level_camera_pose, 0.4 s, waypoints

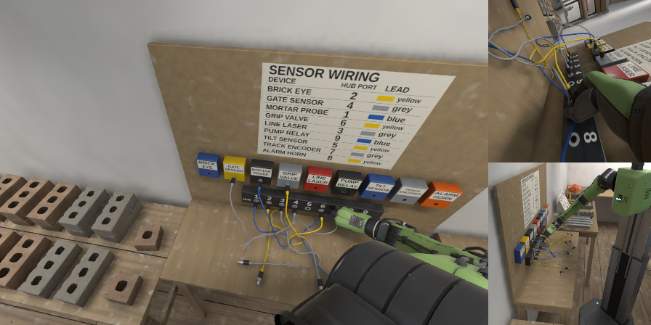R 338 746 439, -6 75 66, -93 -28 24, 0, tips 16 39 124, 18 50 124, 7 46 62, -10 44 55. Base. Head -34 46. Camera 1674, 0 72 70, 100 0 0
R584687360494575566407472524000t500500500i500500500m500500500r500500500 B500500500 E500500

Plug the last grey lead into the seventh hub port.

R584686359491575566408469522000t504536481i506470481
